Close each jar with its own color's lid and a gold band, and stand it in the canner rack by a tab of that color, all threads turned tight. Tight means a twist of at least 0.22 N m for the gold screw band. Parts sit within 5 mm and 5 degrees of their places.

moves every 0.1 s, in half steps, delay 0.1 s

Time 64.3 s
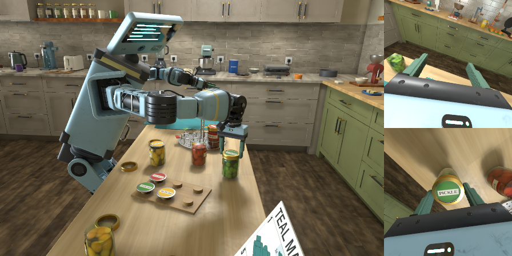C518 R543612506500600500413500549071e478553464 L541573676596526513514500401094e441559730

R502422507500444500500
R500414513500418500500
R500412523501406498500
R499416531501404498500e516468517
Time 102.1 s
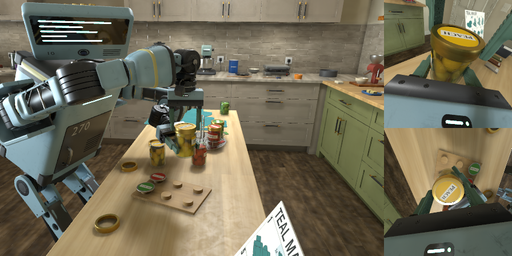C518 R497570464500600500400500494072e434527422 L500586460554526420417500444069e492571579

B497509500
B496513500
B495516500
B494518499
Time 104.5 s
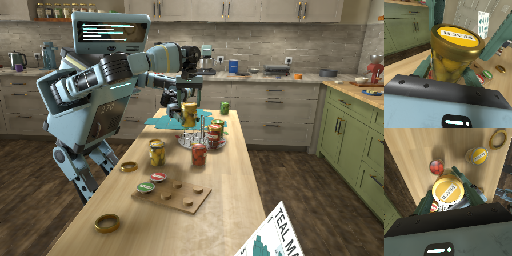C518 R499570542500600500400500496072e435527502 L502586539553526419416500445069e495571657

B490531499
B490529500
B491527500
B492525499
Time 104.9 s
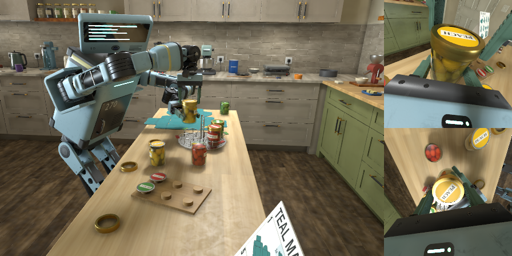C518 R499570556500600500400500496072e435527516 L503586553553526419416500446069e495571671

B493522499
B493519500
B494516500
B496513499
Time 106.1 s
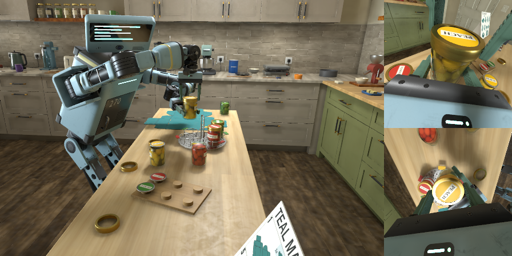C518 R500570572500600500400500497072e435527532 L503586568552526419416500446069e496571687

hold
hold
hold
R500498500500500500500 L500500500500500500513
L497500503500500500525
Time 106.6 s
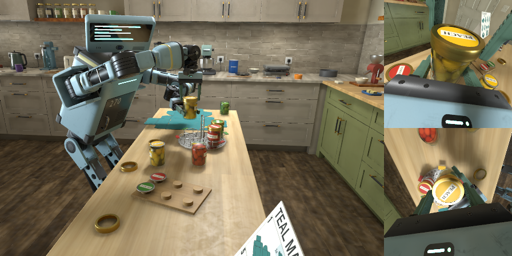C518 R500570572500600500400500497072e435527532 L503586568552526419416500446069e496571687

R500498500501498498500 L486500525
R502496501501502498500 L471500550
R522496504500518500500 L462500566
R543500511500534500500 L465498575
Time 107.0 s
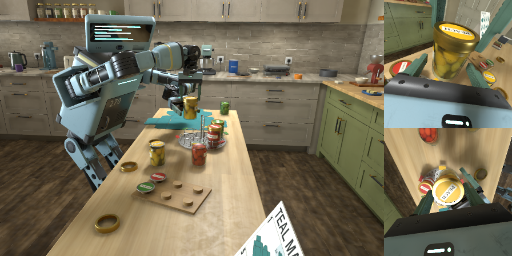C518 R500570572501600500400501497072e435527531 L501585572552526419416500446094e496572691

R547522510500546500500 L495494582500494500500
R536538506500550500500 L531490586500488500500
R518538501500538500500 L557484590500480500500
R506526500501524498500 L573480592500472500500
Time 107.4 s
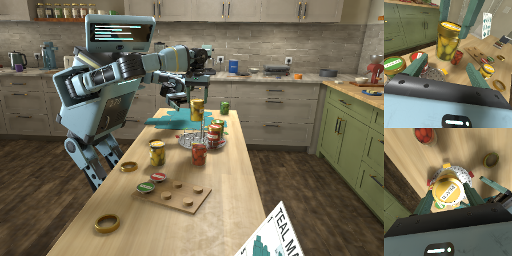C518 R509575574500600500404500529072e441530539 L498584591556526421418500442094e494571707

R500514500 L579480594500468500500
L580480597500468500500
R500498500500500500500 L580480597500468500500e474474567
L578482596500468500500
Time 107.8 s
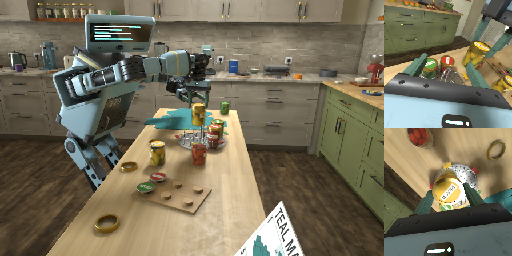C518 R510579573501600501408501540072e441532539 L515580612572526436433500426094e489567723

L578480596500468500500
L577482594500470500500
L572482588500472500500
L561484576500476500500
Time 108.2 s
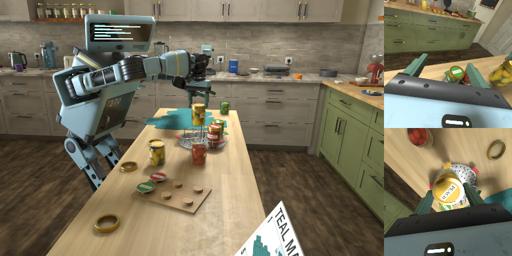C518 R510579573501600501408501540072e441532539 L530576631584526452450500413094e483563736

L542488554501482498500
L524492532501490498500
L513496514
hold
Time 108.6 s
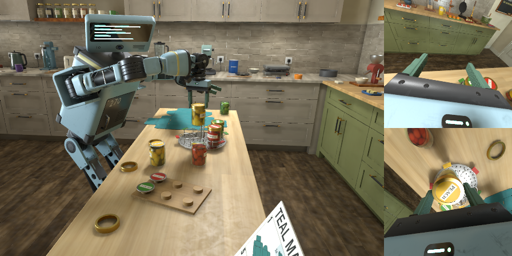C518 R510579574501600501408501540072e441532539 L541573646590526465464500407094e479562741

hold
L498500499
hold
hold
R498496499
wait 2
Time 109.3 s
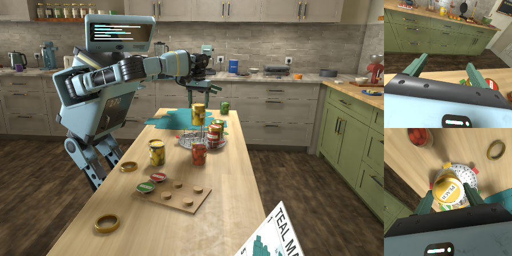C518 R510579573501600500408501540072e441532539 L542573647591525466465500406094e479562741

hold
R500510513
R501526525
R502546530498500501500e512516516
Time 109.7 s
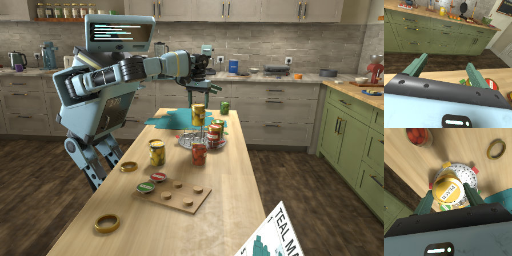C518 R510580575501600501408501540072e441532539 L542573647591525466465500406094e479562741

R501562525e510524509
R500572515e508532500 Le501494498
R499574502e504532493
R498568499e506530495
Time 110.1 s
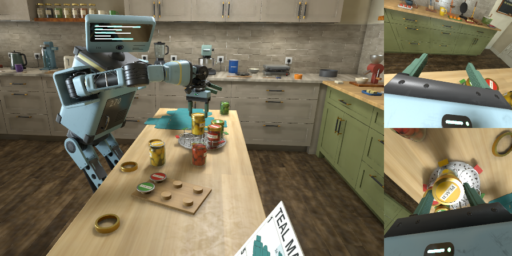C518 R510595579501600499408501540072e444538541 L542573647591525466465500406094e479561741

R498562499e504532495
R500542500e504520499
R498532499
R499516502
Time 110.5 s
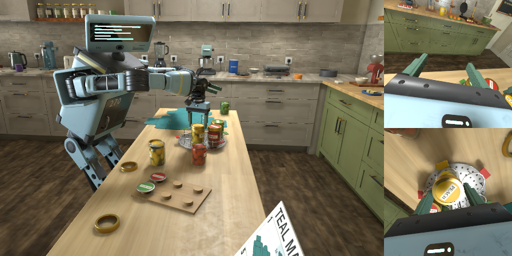C518 R510607579500600499408501540072e445544540 L542573647591525466465500406094e479561741

R500510500
R500504500
hold
hold
R500502500500500500510
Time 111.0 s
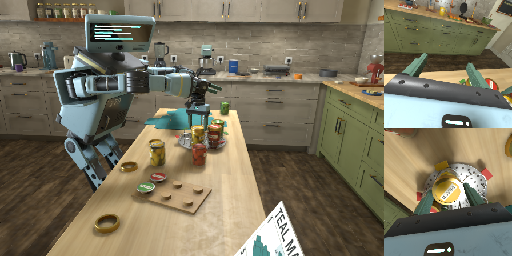C518 R510610579500600499408501540072e445546540 L542573647591525466465500406094e479561741

R500502500500500500509
hold
hold
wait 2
R497488489500498500500
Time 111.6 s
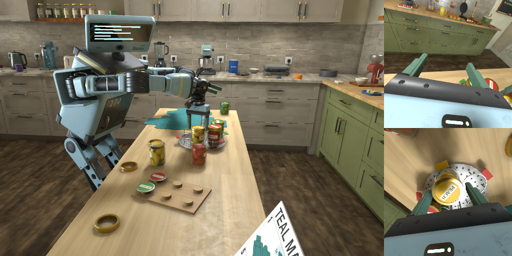C518 R510610579500600499408501540081e445546540 L542573647591525466465500406094e479561741

R494476471500496500500
R489478438500488500500
R485490410500478500500
R480496390500474500500e460498432
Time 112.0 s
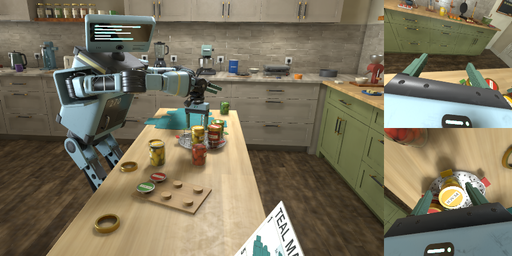C518 R508606570501600499406501533081e442544535 L542573647591525466465500406094e479561741

R478500385499474502500e455498434
R473500386500474500500e454500436
R468502388500472500500e448504437
R462498389500472500500e445502440
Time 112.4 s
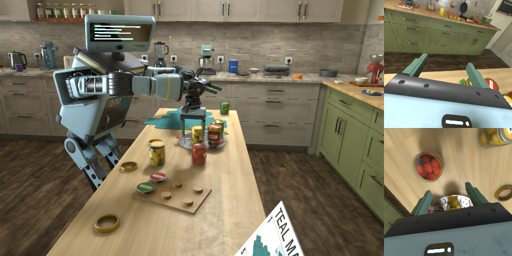C518 R503606545501600500401501514081e433544520 L542573647591525466465500406094e479561741

R456498389499472502500e440504443
R451500392499472502500e435506445
R445502398500472500500e434502449
R440498401500472500500
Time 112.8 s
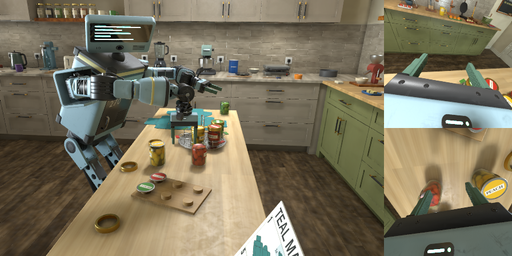C518 R494606523501600500400501495081e420545507 L542573647591525466465500406094e479562741

R433502403499472502500
R430506404500474500500
R433510409500474500500
R439526424500476500500e443512475
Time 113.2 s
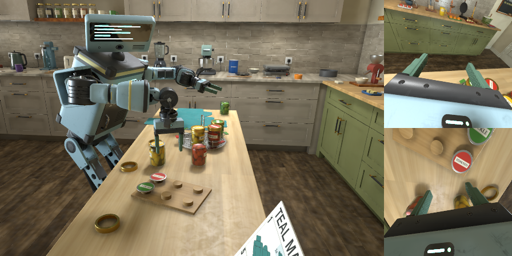C518 R480606502501600500403501474081e403547496 L542573647591525466465500406094e479561741

R454540443500478500500e457512483
R474540467499486502500
R491532487
R501518498500498500500
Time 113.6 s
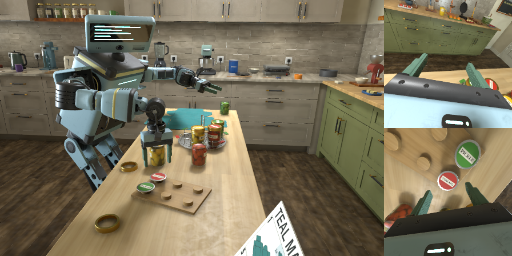C518 R470614488501600500409501459081e394550492 L542573647591525466465500406094e479562741

R499506502
hold
hold
hold
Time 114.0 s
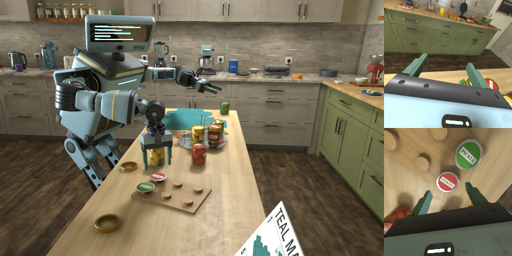C518 R470616488501600500409501458081e393551492 L542573647591525466465500406094e479561741

R502518501
R503536503
R501546502
R502546501
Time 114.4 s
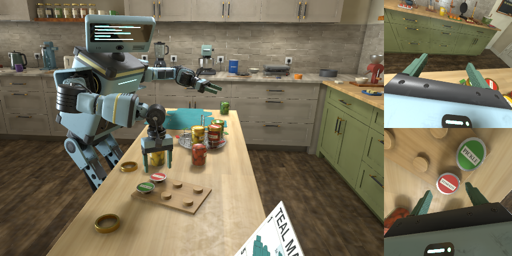C518 R470621489501600500409501458081e394553492 L542573647591525466465500406094e479562741

R500538500
R500522500500500500480
R498510499
hold
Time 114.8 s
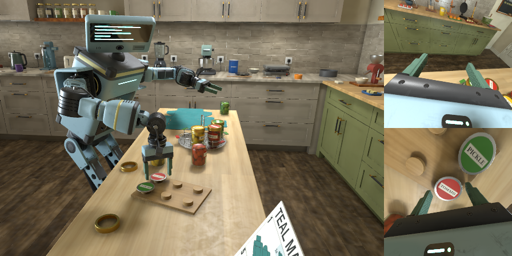C518 R470628489500600500409501458073e395556493 L542573647591525466465500406094e479562741

R500500500
hold
hold
R502470501500490500500
R505434504498478499500e498472499
